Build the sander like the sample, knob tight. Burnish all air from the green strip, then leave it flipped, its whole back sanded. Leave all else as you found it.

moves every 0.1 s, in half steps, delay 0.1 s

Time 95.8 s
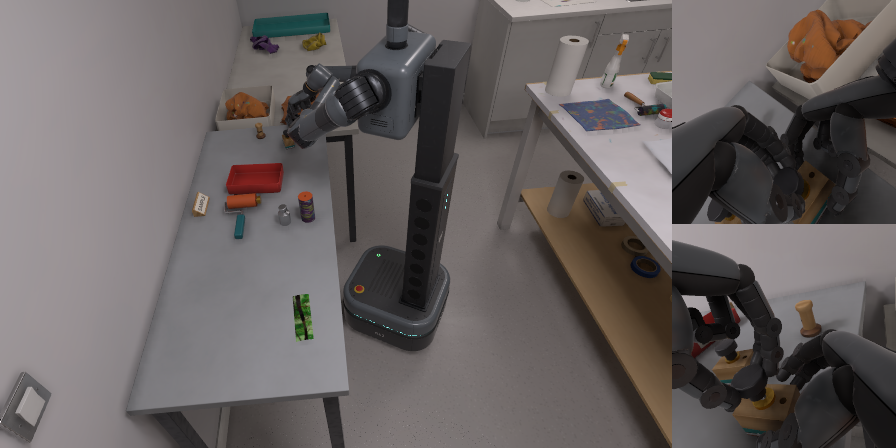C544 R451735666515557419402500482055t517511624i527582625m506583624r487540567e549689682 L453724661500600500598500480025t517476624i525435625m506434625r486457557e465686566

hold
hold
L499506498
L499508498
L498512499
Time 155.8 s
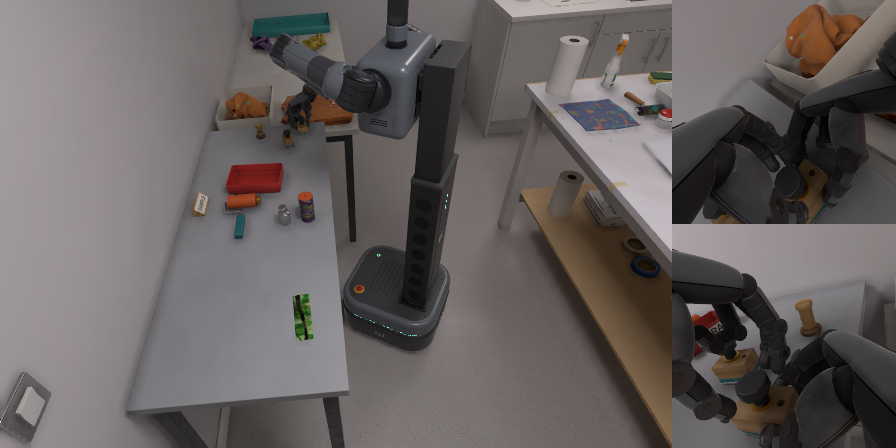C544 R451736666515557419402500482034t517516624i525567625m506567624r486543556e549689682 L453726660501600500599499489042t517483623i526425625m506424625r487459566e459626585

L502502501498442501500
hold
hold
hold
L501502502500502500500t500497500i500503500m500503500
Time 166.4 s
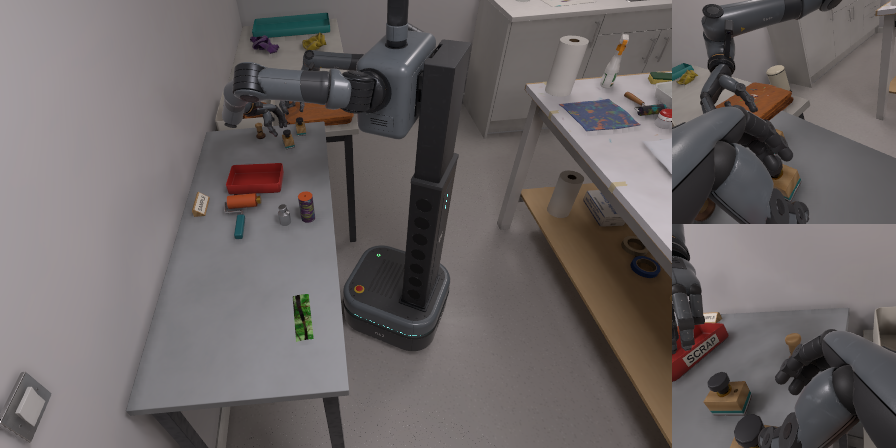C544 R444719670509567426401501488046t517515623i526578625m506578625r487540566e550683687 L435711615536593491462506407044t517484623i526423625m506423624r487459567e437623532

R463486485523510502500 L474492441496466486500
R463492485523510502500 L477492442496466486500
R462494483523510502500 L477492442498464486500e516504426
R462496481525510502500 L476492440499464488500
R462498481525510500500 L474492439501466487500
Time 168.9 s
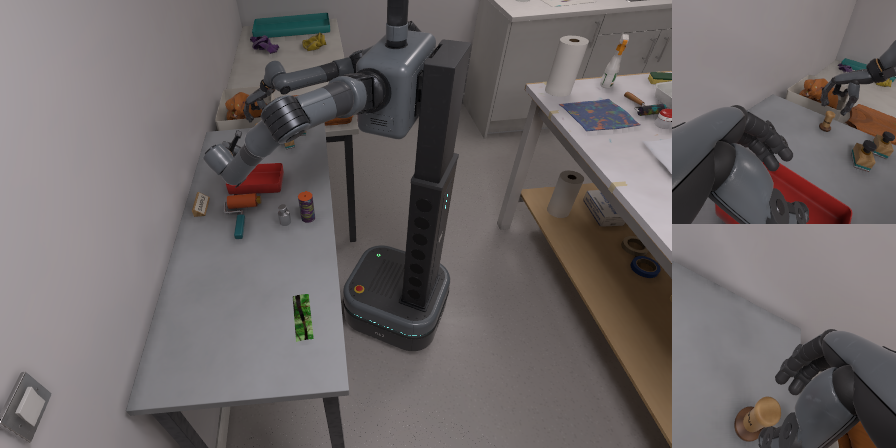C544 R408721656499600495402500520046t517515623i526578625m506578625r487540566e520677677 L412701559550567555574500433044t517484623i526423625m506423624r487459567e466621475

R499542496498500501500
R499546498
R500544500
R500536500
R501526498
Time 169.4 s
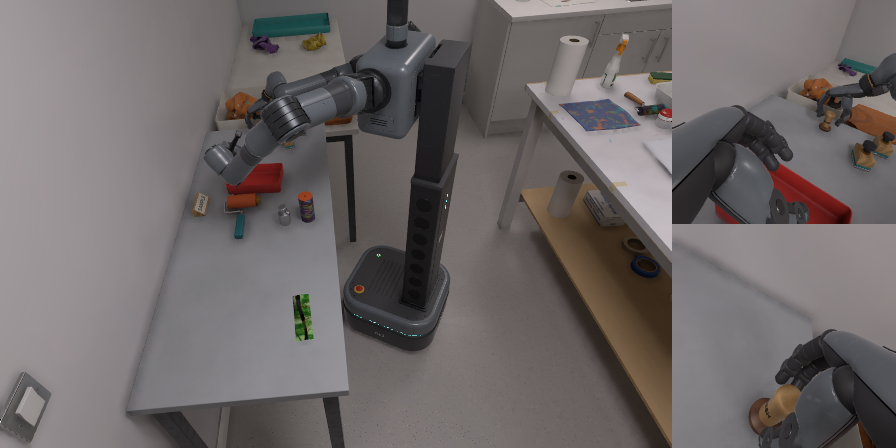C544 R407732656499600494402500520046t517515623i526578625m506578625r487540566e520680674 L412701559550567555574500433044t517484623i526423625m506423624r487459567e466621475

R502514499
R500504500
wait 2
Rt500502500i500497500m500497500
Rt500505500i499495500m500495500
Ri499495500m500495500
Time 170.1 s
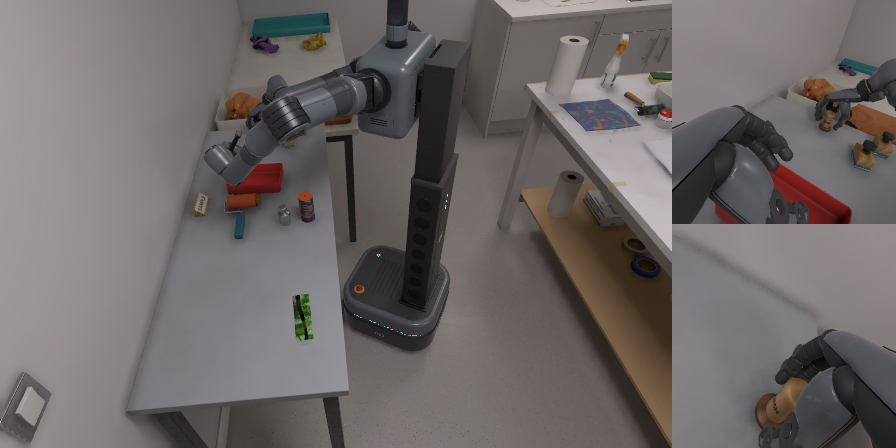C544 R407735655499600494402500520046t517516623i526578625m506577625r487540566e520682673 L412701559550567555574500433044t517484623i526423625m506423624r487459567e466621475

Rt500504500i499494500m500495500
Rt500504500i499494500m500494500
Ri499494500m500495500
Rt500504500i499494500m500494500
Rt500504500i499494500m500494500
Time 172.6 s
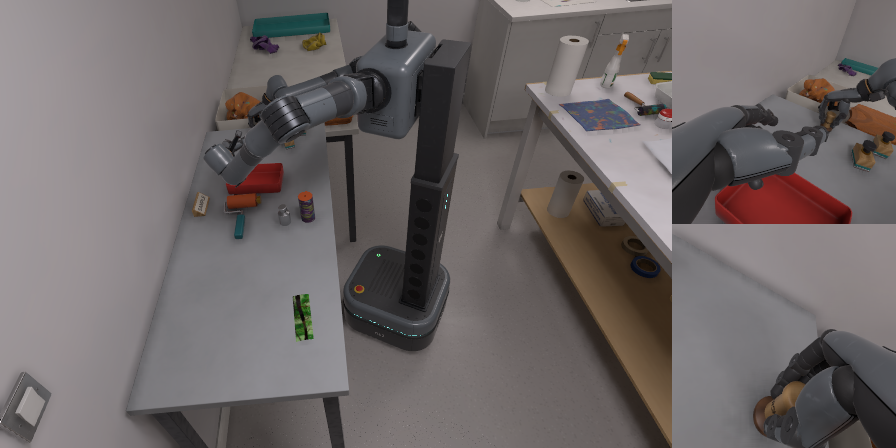C544 R407735655499600495402500520017t517527624i525559625m506561625r487542557e520682673 L412701559550567555574500433044t575430597i532369607m506370620r484418620e466621475

Lt484478485i501493493m500490491
Li501496496m500492492r499490490
R500498500 Lt498498499r500496496
R500490500 Lt500500499i500499499
R500474500 Lt499499500
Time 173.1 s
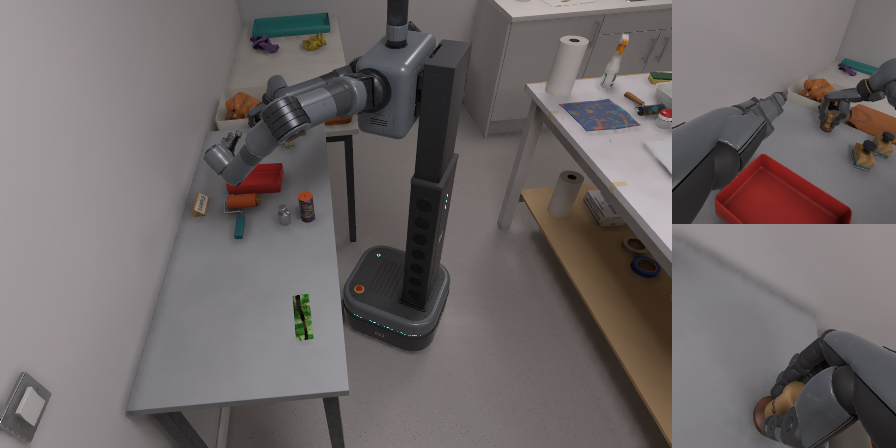C544 R407734655499600494402500520017t517527624i525559625m506561625r486542556e520682673 L412701559550567555574500433028t559397574i533358597m506348602r478356598e466621475

R501450502 Lt496499500r500499499
R501430502 Lt493497500r500499498
R502412499e493468522
R502402499e492462523 Lt499499500
R500406500t502519494r500501500e490464517 Lt498500500r500499498
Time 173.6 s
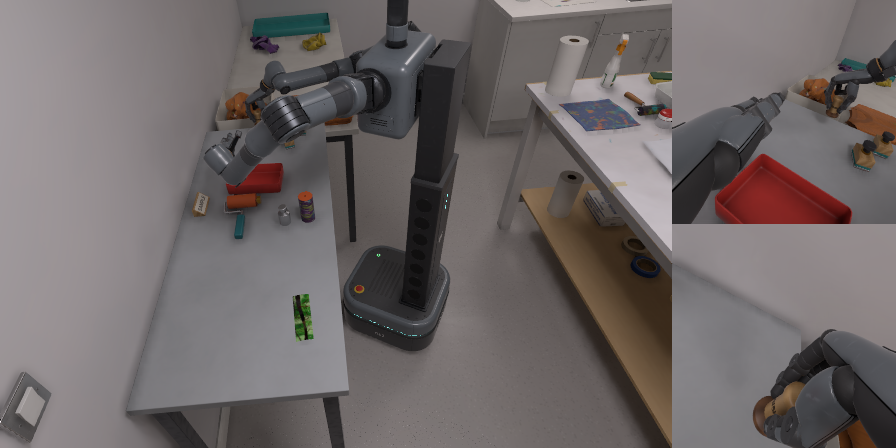C544 R407717655499600494402500520017t517527624i525559625m506561625r486542556e520677677 L412701559550567555574500433027t556396574i533358596m506348602r478357598e466621475

R500420500t502518495i499492498e488470511 Lt501501500
R500444500
R500464500i499491497 Lt500499500
R500484500 Lt499499500r500498497
Lt499499500
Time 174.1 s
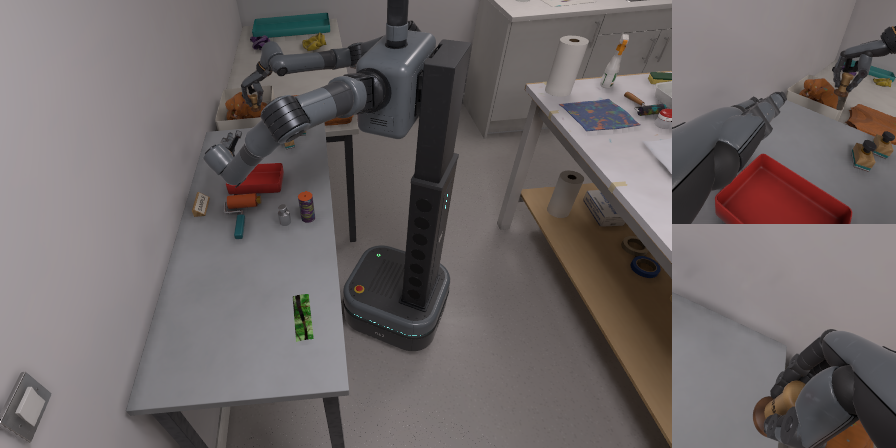C544 R407701655499600494402500520017t517527624i525559625m506561625r486543556e517670680 L412701559550567555574500433028t559397574i533358596m506348602r478358600e466621475

Lt501500500
hold
Lt499500500
Lt497499500 B493500495
B481500485
Lt496499500 B468501473
R512490499 L512494499t501500500 B457502464
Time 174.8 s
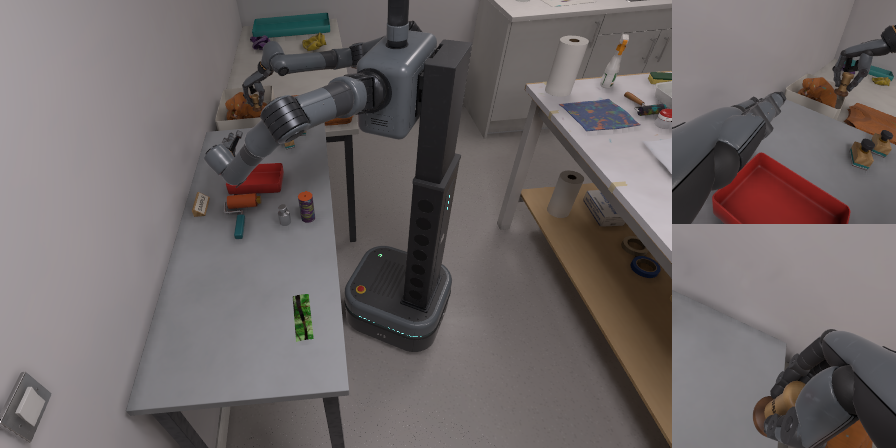C544 R410702656500600494402501521016t517527624i525559625m506561625r486543556e522670679 L414702560551567554573500432027t558396574i533358596m506348602r478359601e468621475

R513492501501502502500 Lt501501500 B448502457
B441502454
B437503451
L499500498 B437503450
R501498498 B439503452
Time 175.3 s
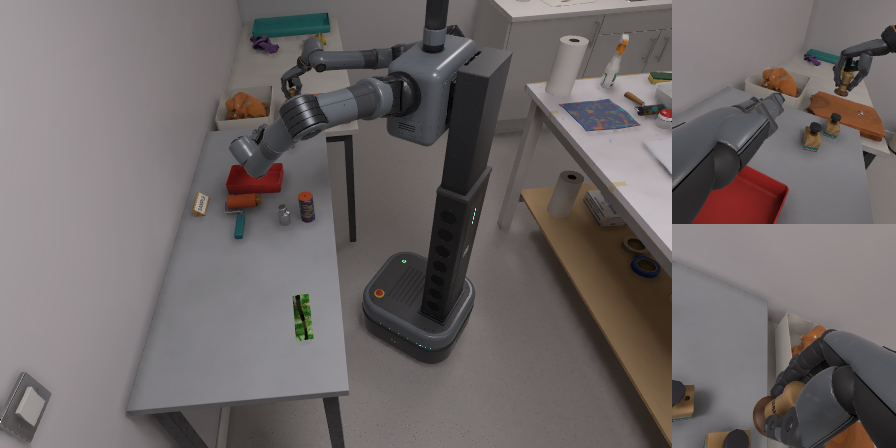C544 R452701664498600495407500538016t517527624i525559625m506561625r486543556e564670667 L440701568559567545561500421028t557397574i533358596m506348602r478359601e478621475

B443502457
Lt500499500 B452502463
B462501471
R492504502 B474501480
L492504502499500498500 B488500491
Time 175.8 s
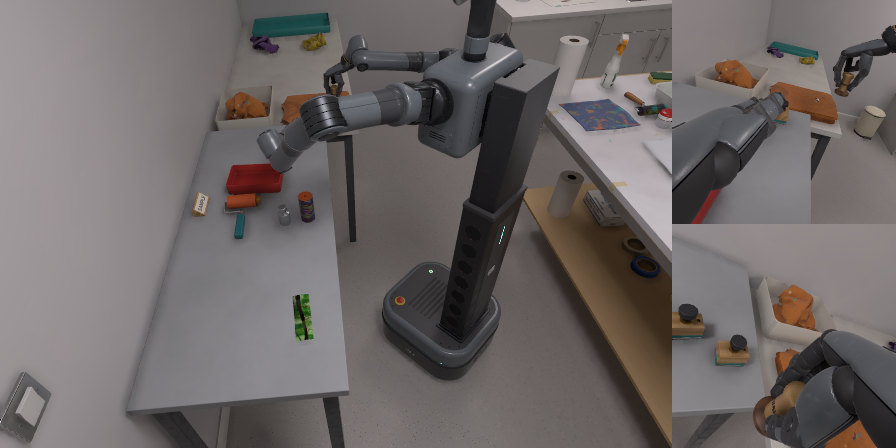C544 R493700663497600495414499552016t517527624i525559625m506561625r486543556e604670650 L466701570565568536548500412028t558397574i533358596m506348602r478359601e488621474

R490504503 L492504500t501500500 B498500501
L492504502 B501500509
B500500516
B499500523
B499500531
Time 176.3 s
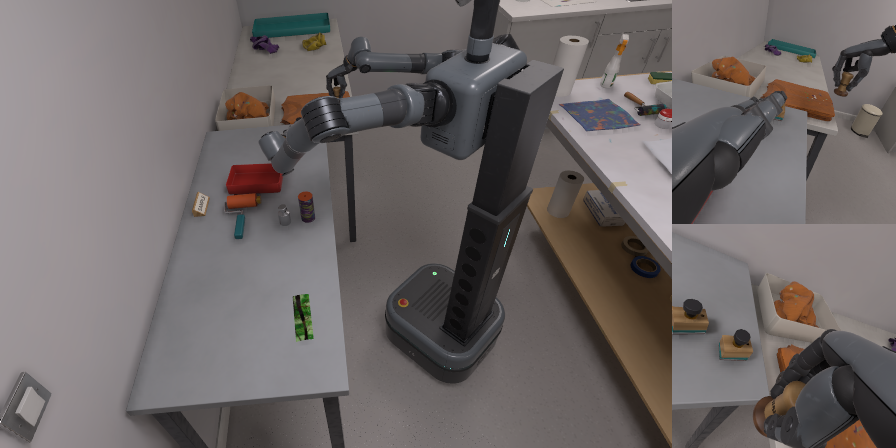C544 R492702661497600495414500551016t517527623i525559625m506561625r486543556e604670648 L466702568565567536548500413028t560397574i533358596m506348602r478359601e490621471

R503496495 L503498495 B499500538
R498500499500498500500 B499500544
B499500549
L499500498 B499500555
R501498498 B499500561
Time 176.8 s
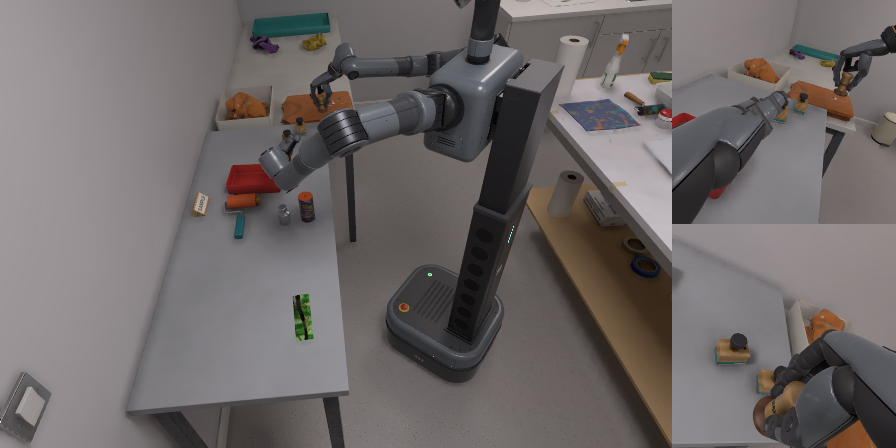C544 R475701642498600495407500537016t517527623i525559625m506561625r486543556e588670646 L463701547559567545561500421028t560397574i533358596m506348602r478359601e501621454

B499500567
R501498496 B499500571
B498500575
L500500500500498500500 B498500578
B498500581
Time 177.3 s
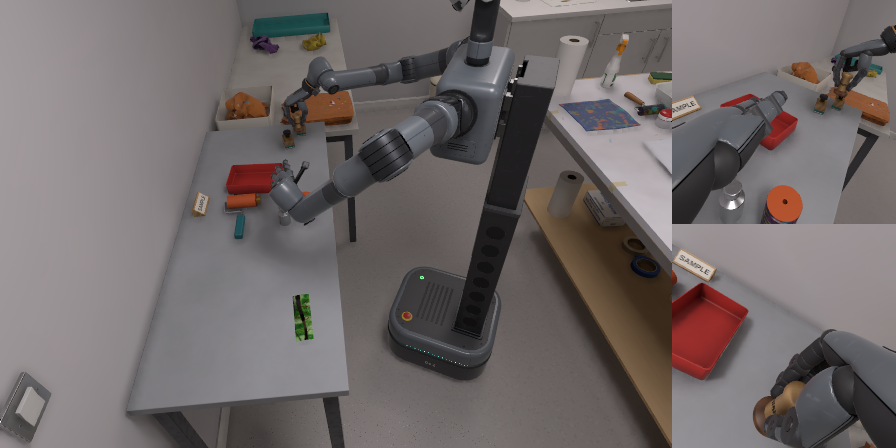C544 R453701606499600494401500513016t517527623i525559625m506561625r486543556e561670638 L465701510546567558579500438028t560397574i533358596m506348602r478359601e524621431

B499500583
B499500585
B498500586
L500500500 B498500586
R502498499 B498500585
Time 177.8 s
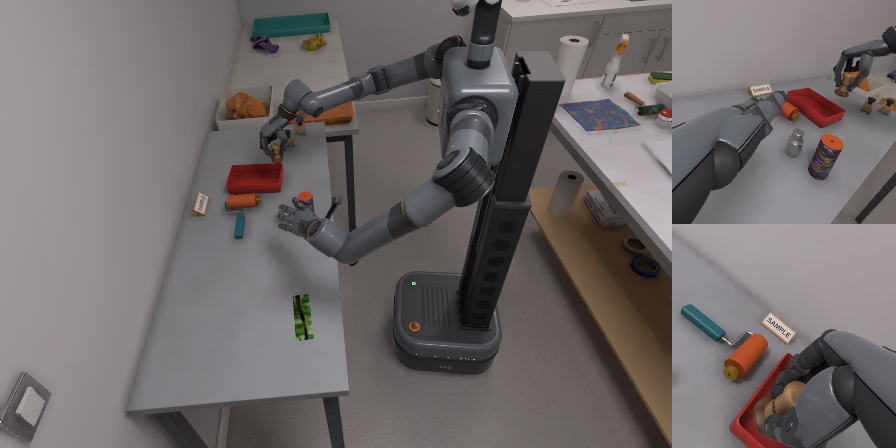C544 R438701556501600494402500482016t517527623i525559625m506561625r486543556e531670619 L479701468525567570594500466028t560397574i533358596m506348602r478359601e560621411

B498500584
B498500582
B499500580
B499500576
B498500573
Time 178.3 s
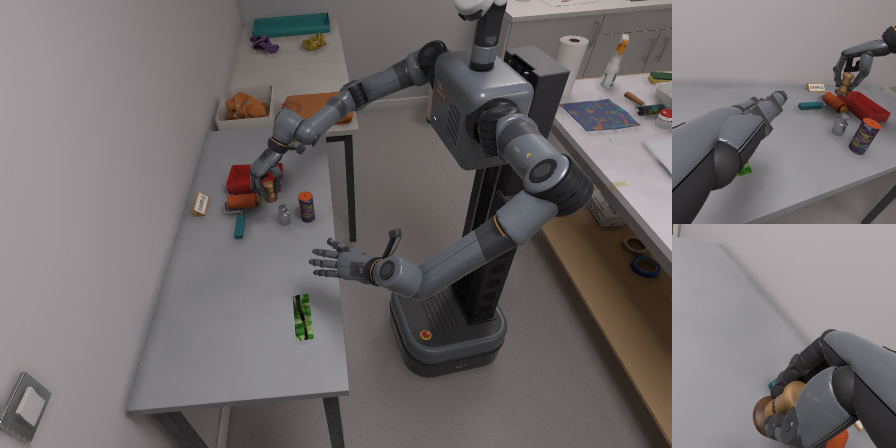C544 R440701503503600495412500453016t517527623i525559625m506561625r486543556e509670592 L505701433503567574600500496028t560397574i533358596m506348602r478359601e600621403

B498500569
R501498504 B499500564
B499500558
L499500502 B499500552
B499500545
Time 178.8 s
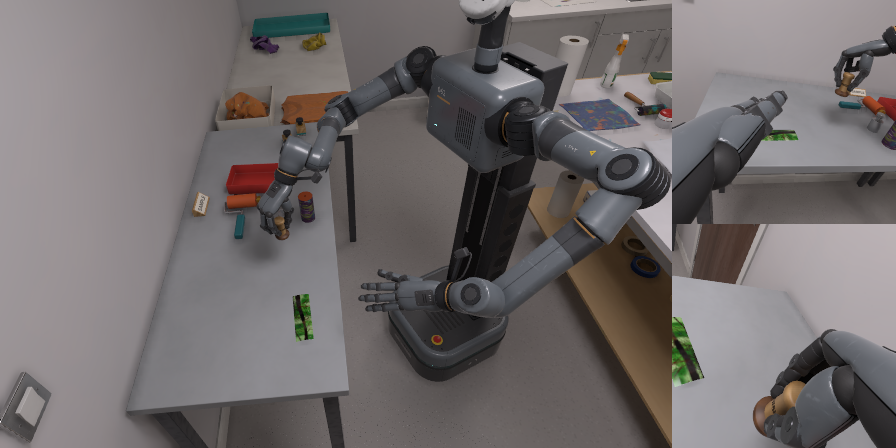C544 R454701460504600496428500431016t517527623i525559625m506561625r486543556e496670562 L536701409483567572597500523028t560397574i533358596m506348602r478359601e638621407

B499500539
L499498502 B499500532
R499500502 B499500526
R499500502 L498500501500502500500 B500500518
L498500501 B500500511
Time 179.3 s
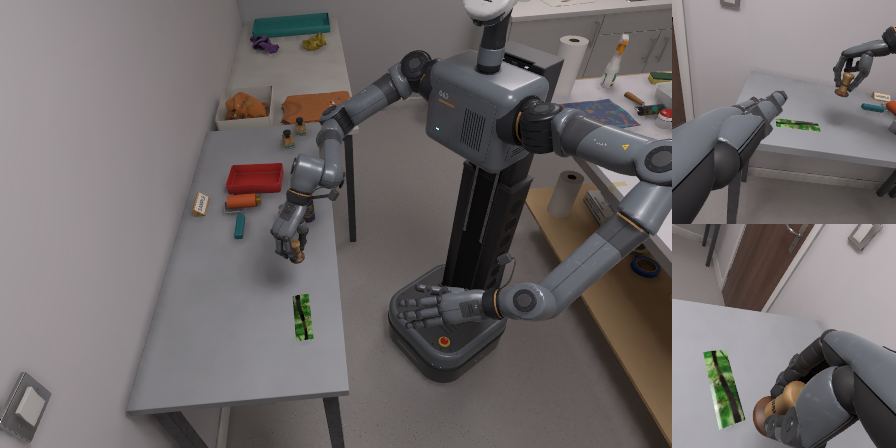C544 R465701442504600496437500422016t517527623i525559625m506561625r486543556e494670550 L553701402474567569594500535028t560397574i533358596m506348602r478359601e652621411

R497500503 L496500501 B501500504
B508500498
B522500494
B536500489
B547500485
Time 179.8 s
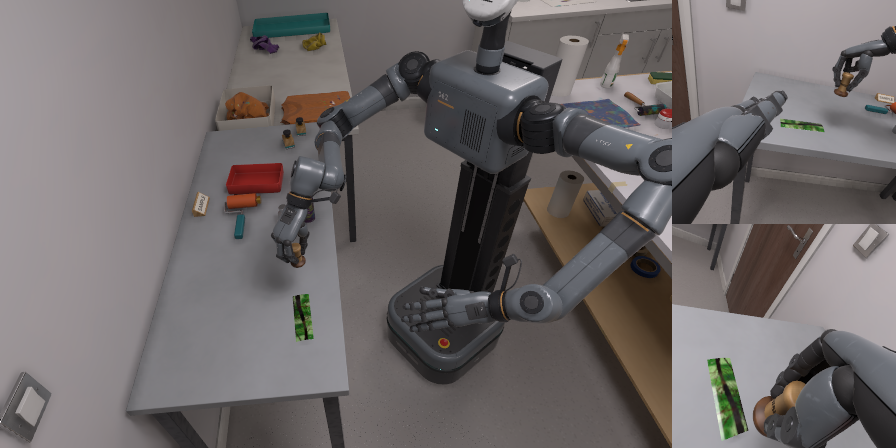C544 R463700439504600496438499422016t517527624i525559625m506561625r486543556e490670547 L551700400473567569593501536028t560397574i533358596m506348602r478359601e649621409

B554499483
B557499483
R501498502 B554499486
B547500489
B537500492
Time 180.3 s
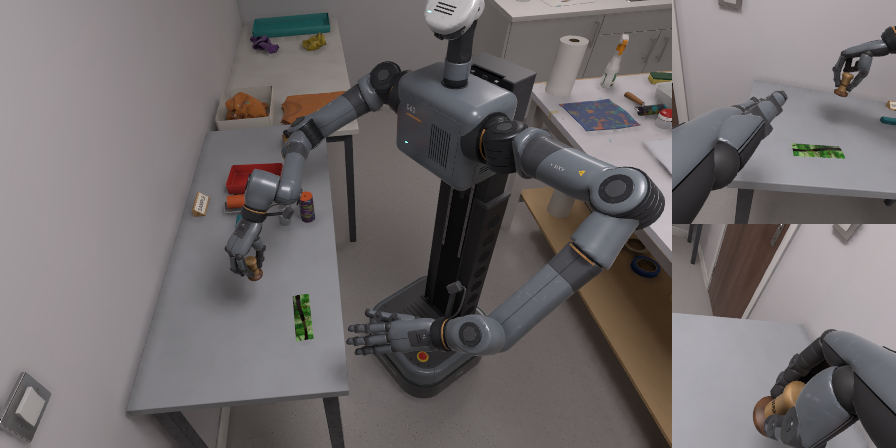C544 R433702430505600496434500425016t517527623i525559625m506561625r486543556e468670538 L519702386478567571595500530028t560397574i533358596m506348602r478359601e619621391

B525500494
hold
hold
hold
hold
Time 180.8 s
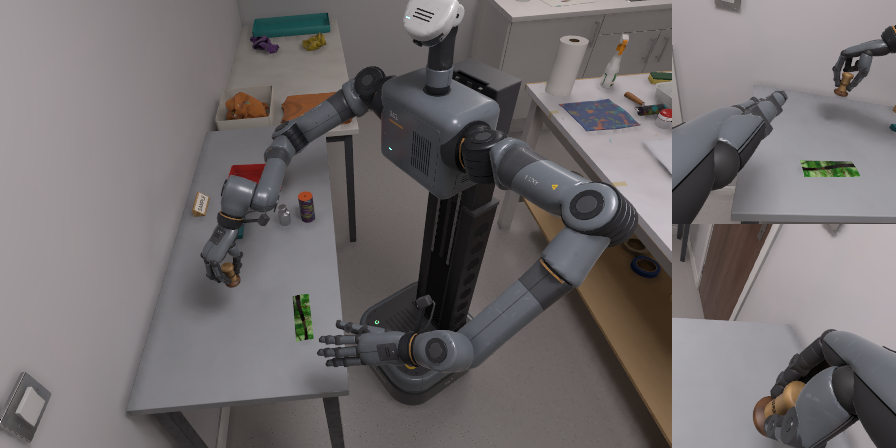C544 R422702427505600496432500427016t517527623i525559625m506561625r486543556e459670534 L507702381479567571596499528028t560397574i533358596m506348602r478359601e607621384

hold
hold
hold
hold
hold
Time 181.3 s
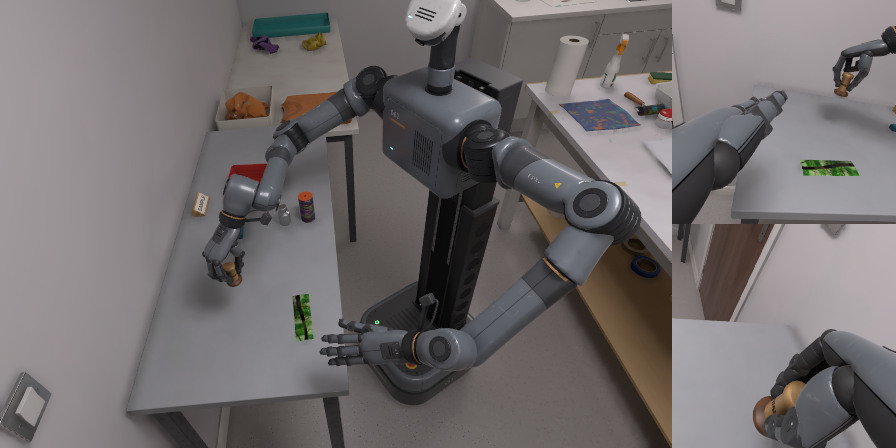C544 R423701427504600496432500426016t517527623i525559625m506561625r486543556e459670534 L508702381479567571596500529028t560397574i533358596m506348602r478359601e608621384

hold
R504502499500496500500 L499502502498500499500
R508506498500492500500 L496506507493502498500
R518510497500484500500 L492510517489502497500
R526514497500476500500 L490514525484504496500
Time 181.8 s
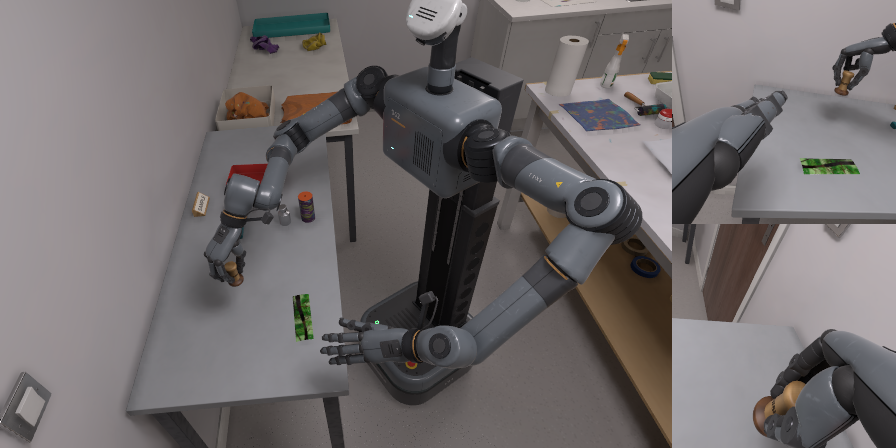C544 R424702427504600496435500424016t517527623i525559625m506561625r486543556e459670534 L508702382480569570596500528028t560397574i533358596m506348602r478359601e608621384

R534516497500470500500 L488520534478504495500
R536518497500466500500 L483524539474504494500
R538520494500464500500 L481526540473506493500
R538522494500464500500 L482526542471506493500
R538522494500466500500 L482526542471506493500
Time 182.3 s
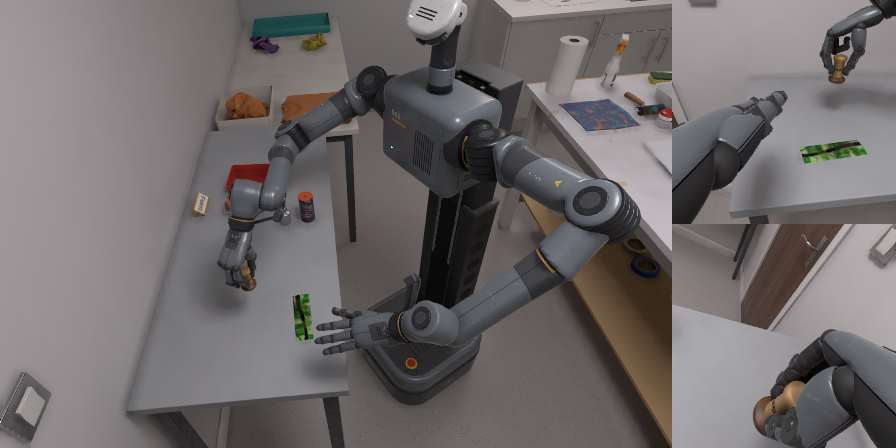C544 R433706426505600498458500409016t517527623i525559625m506561625r486543556e460672536 L505708390486582555597500524028t560397574i533358596m506348602r478359601e607621384

R538520496500466500500 L484528541471506493500
R538520496499464498500 L483528544472506495500
R538520494499464498500 L481526544472506497500
R536520495500466500500 L481524544472506497500
R538520494500466500500 L480524542472506497500e427472496
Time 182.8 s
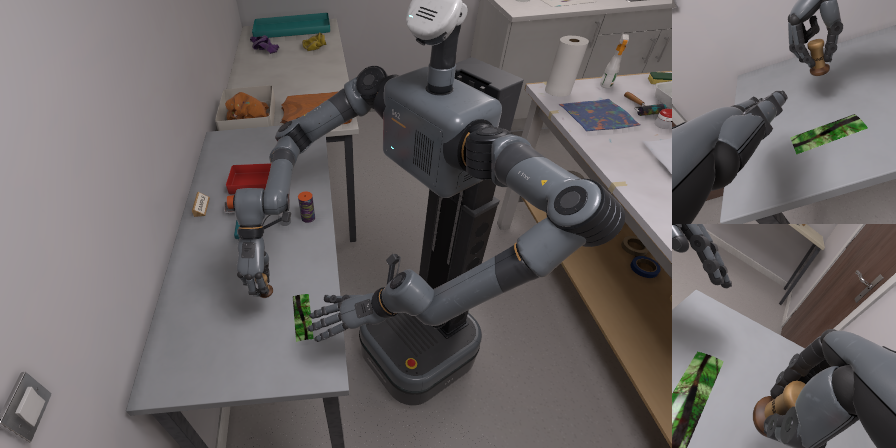C544 R443712424506600499490500400016t517527623i525559625m506561625r486543556e460672536 L500716401494595532598500519028t560397574i533358596m506348602r478359601e597618381

R538520494500466500500 L483528539472506495500e433486497
R538520494500466500500 L490532540471504493500e437498496
R536518497500468500500 L491526536476504496500e442504499
R530516496500472500500 L491518529481504497500e452508500
R522512496500480500500 L493512520485504498500e469510500
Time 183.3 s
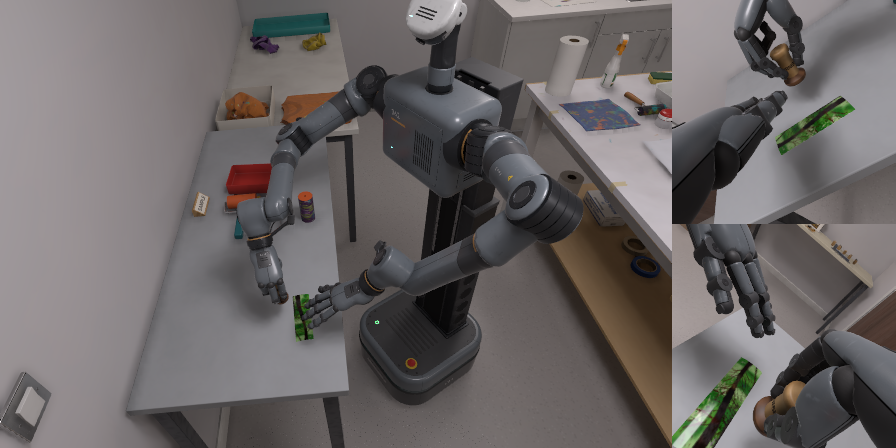C544 R453718423505600501521500402016t517527623i525559625m506561625r486543556e461673533 L496724411499600508599500514028t560397574i533358596m506348602r478359601e579614380

R514506498500488500500 L495508514491502498500e483510498
Le494506500
hold
hold
L500500500
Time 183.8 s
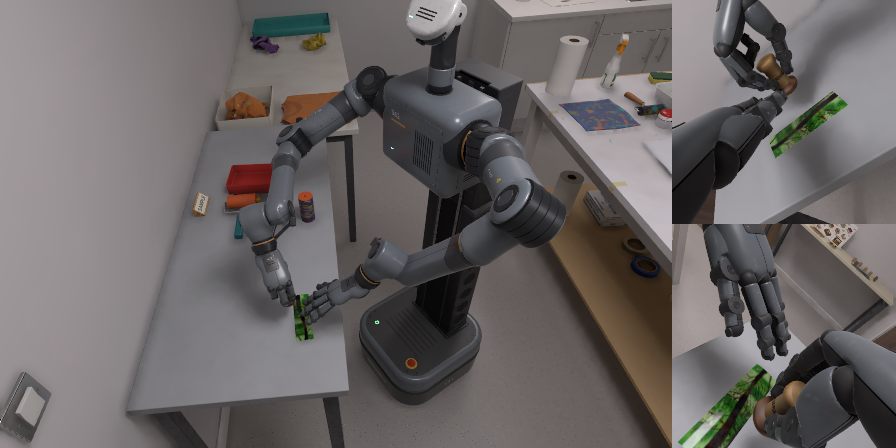C544 R457720423505600502532500405016t517527623i525559625m506561625r486543556e461673531 L495725413500600500599499513028t560397574i533358596m506348602r478359601e574616380

L501502502
L499506511499500502500
L495510522499500504500
L490520542500500506500e483546492
L487532561498500507500e475572490
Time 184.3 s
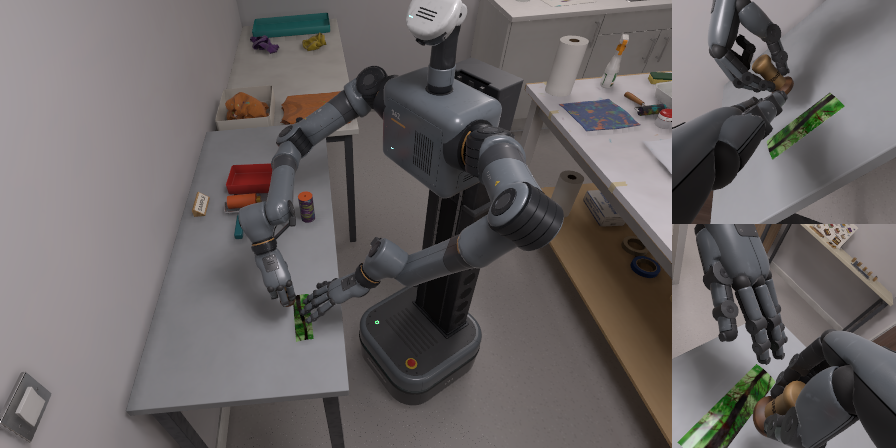C544 R457719423505600502532500405016t517527623i525559625m506561625r486543556e461673531 L494727416499600500599501513028t560397574i533358596m506348602r478359601e573618380

L483542577498500509500e465590493
R502502499 L480546584499500511500t498499500
R508508498 L482546581499500511500
R517516494 L484548574499500511500
R534526487 L488548551t500500501e456560520
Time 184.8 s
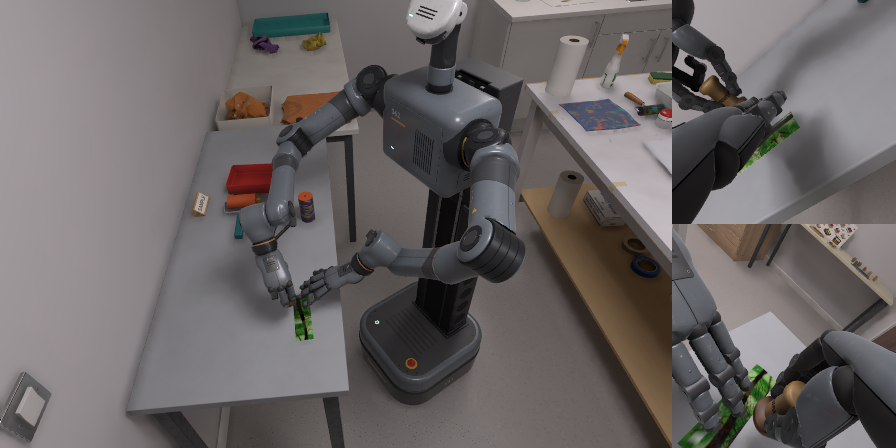C544 R457720422505600502531500405016t517527623i525559625m506561625r486543556e462673531 L489738435491600498599509513028t559397574i533358596m506348602r478359601e562639380

R545538482 L496544524499500504500t501501500e473542515
R535546485 L500536506
R518546491 L502526499t499500500
R508538498 L500514500
R502526501 Lt497498500
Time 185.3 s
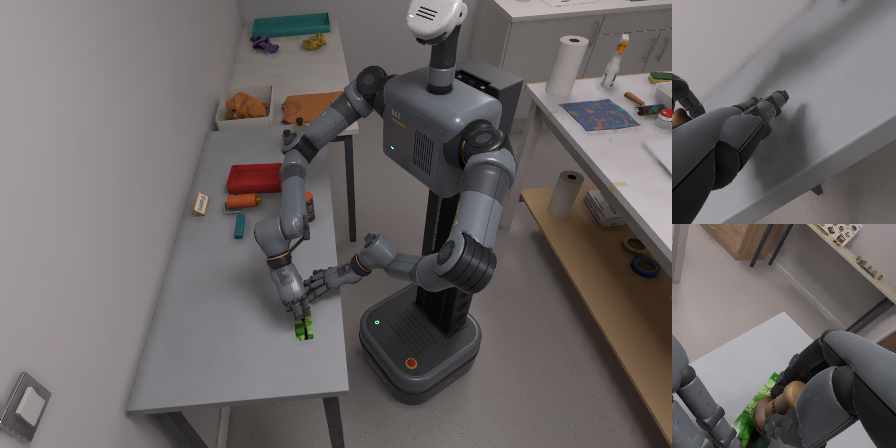C544 R465730419505600502531500405016t517527623i525559625m506561625r486543556e465678528 L488748442487599498598513513029t561398574i533358596m506348602r478359601e555650383

hold
Lt499500500
R500500500
Lt499500500
L500502500
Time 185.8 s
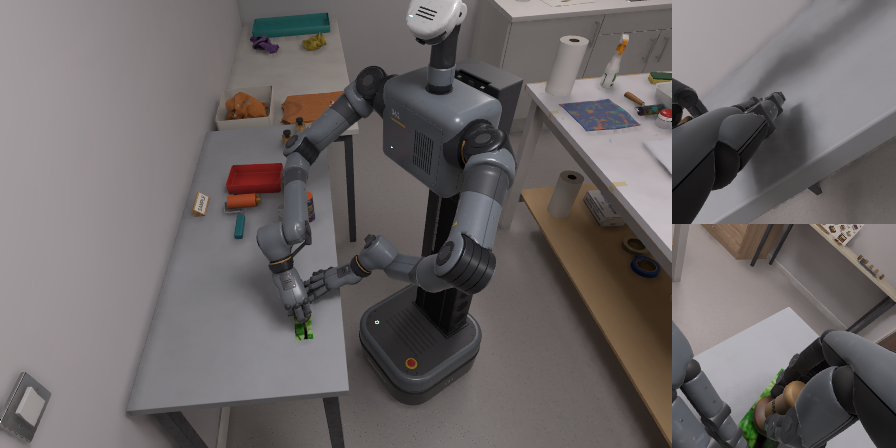C544 R465734419505600502531500405016t517527623i525559625m506561625r486543556e466679528 L488749442487599498598513513028t558397574i533358596m506348602r478359601e555651384

R500506500 L500510500
R500514500 L500516500
R500516500 L502518499r500497496
R500518500t502519494m500490496 Lr500497496
Rt503522494m500490496
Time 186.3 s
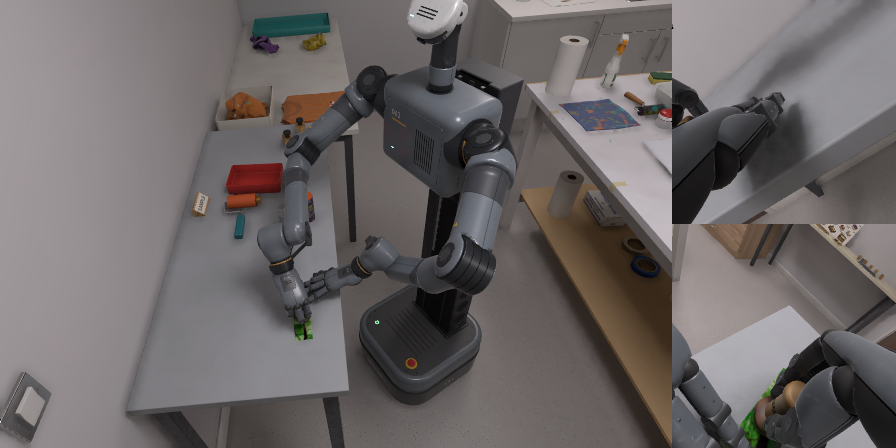C544 R465735419505600501531500405016t517527624i525559625m506560625r486543556e466680528 L488750442486599497598515513029t557397574i533358596m506345599r478356598e555653384

Rt503524492i499491497m500489495 L499510498m500503504r500498496
Rt502525492m500489495 L499512498m500504505r500498496
R499514498 L499512498r500498495
R500514492 L499512498r500498495
R501514481 L499512498m500505506r500497494
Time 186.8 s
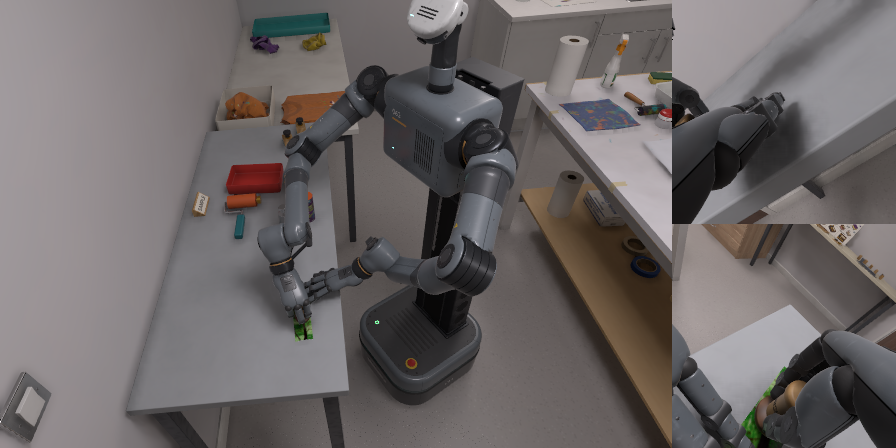C544 R465736419505600501531500405015t518527623i524558624m506560624r486543556e467680528 L488751442484599497598516513030t557397574i533357596m506344598r478355596e555654384

R504516468 L499514498m500506507r500496492
R504516462 Lr499496491
R504514462 Li500501502m500507508r500499497
R504514462 L501514498m500508509r500502502
R504516460 Lm500509510r500503504
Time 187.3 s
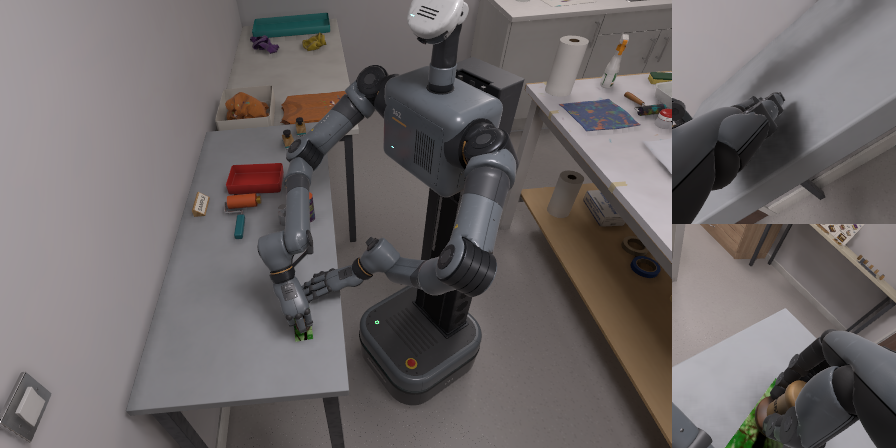C544 R466736411505600501531500405015t518527624i524557624m506560624r486543556e469679520 L487751442484599497598516513030t557397574i533356595m506344597r478352590e556654384

R504516460 L501514498i500500501r500502504
R504516462 Lm500510511r500503504
R504516462 L501516498i500501501r500502503
R502516467 Li500502502m500511512
R501514473 Li500502502
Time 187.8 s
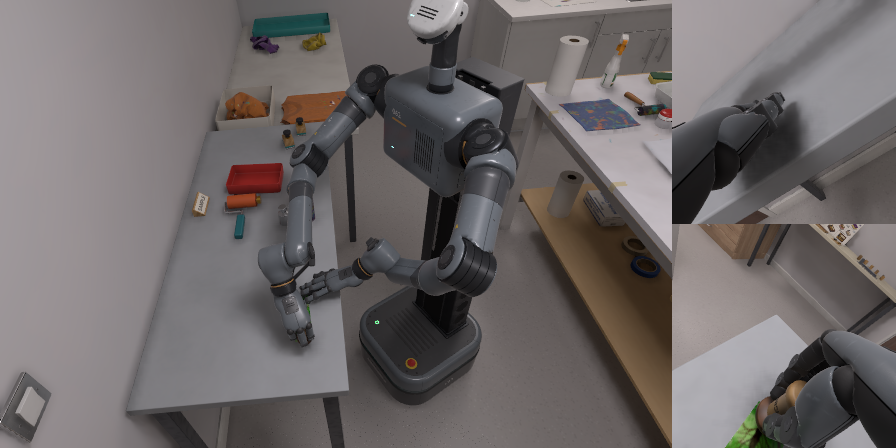C544 R468736401505600501531500405015t518527624i524557624m506560624r486543556e473676509 L487751442483599497598517513030t557397574i533356596m506344597r478354595e556655384

Rt500525491m500490496 Li500501501m500511512r500502502
Li500502501m500511512r500502502
Li500501500m500512513r500502502
R498514499 Li500500499
R497502497 Li500500499m500513514
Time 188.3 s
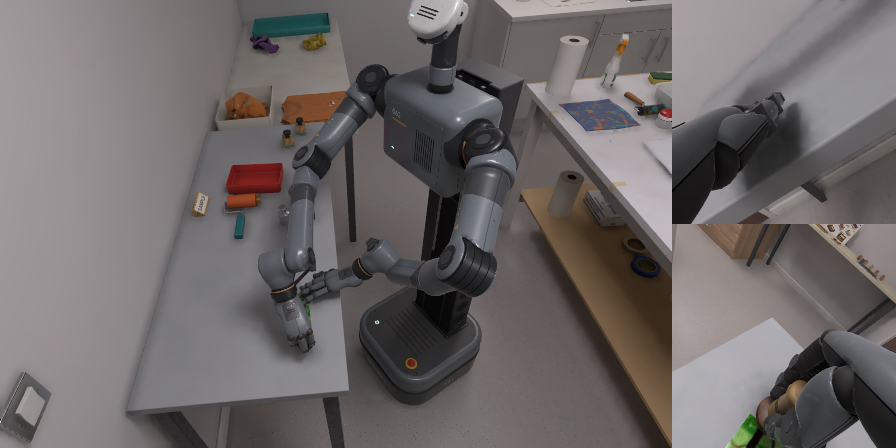C544 R468736398505600501531500405015t518527623i524557624m506560624r486543556e475675505 L487751442482598497598518513029t557397574i533358597m506345599r478356596e556655384

R497498497 Li500500499m500514514r500501502
R497494503 Li500500498
R492486523t501517495i500495498m500490496 Li500500498m500514514
R483482546m500490496 Li500499497m500515514
R473488569499500498500 Li500498496m500515515r500502502
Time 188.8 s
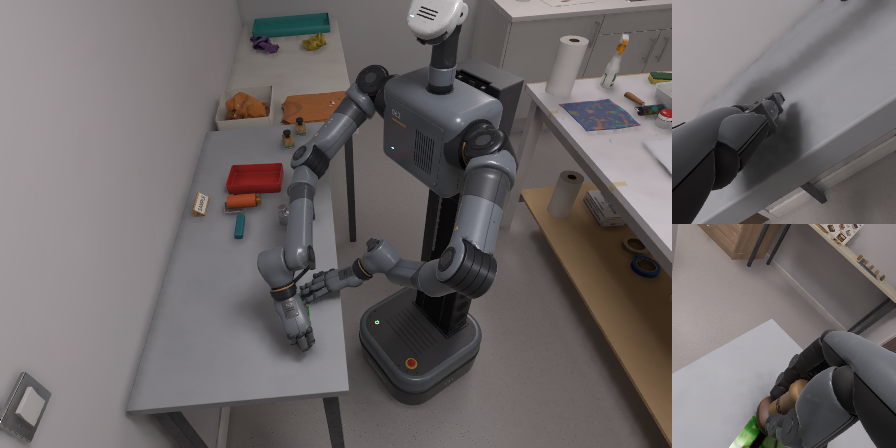C544 R468734400505600501531500405015t516528623i524558625m506562625r486543556e473675507 L487751442482598497597518512029t557397574i533358598m506346599r478356597e556655384

R469498580498500499500t501518495i500493498m500489496 Li500498495
R475512571t502520494i500492497m500488495 Li500497494m500516515
R483520552t502522493i499491497m500487494 Li500496493
R490524525t502523493m500486494 Li500500501m500516516r500501501
R495524505t502520494i500492497m500487495 Li500501503m500516516
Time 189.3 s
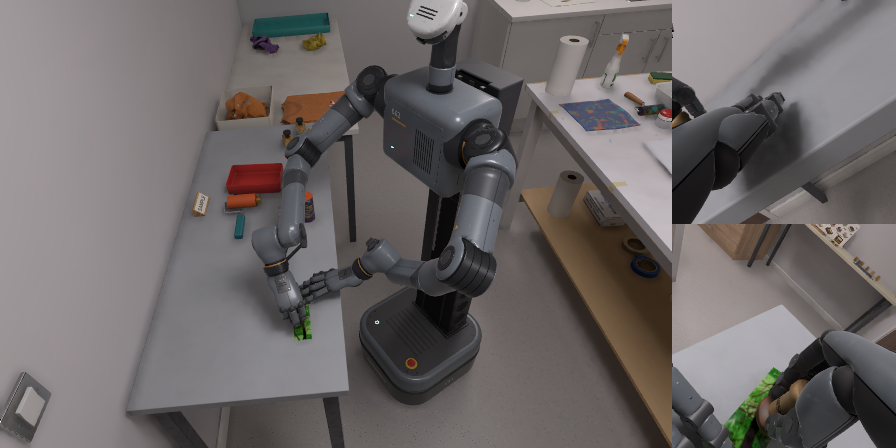C544 R462735418505600500531498405015t516528623i524558625m506562625r486543556e467680526 L487751442482598496597518513030t557397574i534355592m506346600r478356597e556655384

R499516490t501516496i500494498m500489496 Li500503505m500517516r500501501
R501514481t501519495i500494498m500489496 Li500502503m500517516
R502514468t502522493i500493497m500488495 Lm500517516
R503514462t502525492i500492497 Lm500518516
R503514458m500488495
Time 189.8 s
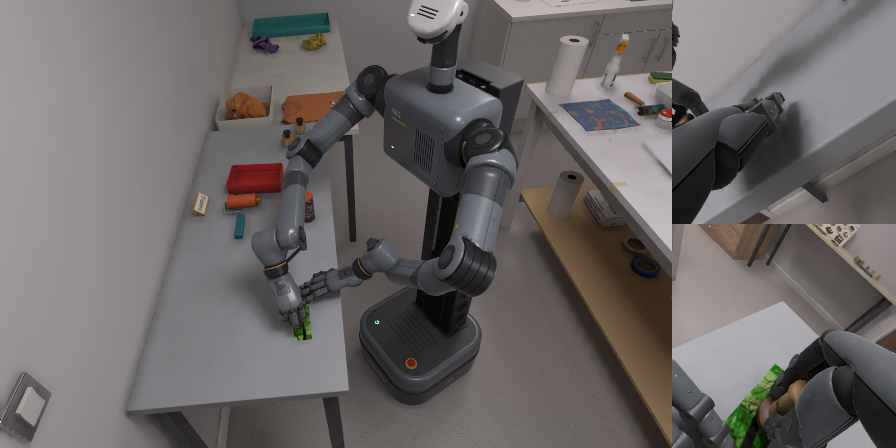C544 R462736415505600500531498405015t517527623i524557624m506561625r486543556e468680523 L487751442482598496597518513029t557397574i533357596m506346600r478356597e556655384

R503514458 Lm500518517
R506514459 Lr500501500
R506514459 Lm500519517
R503514458
R504514460 Lm500520518
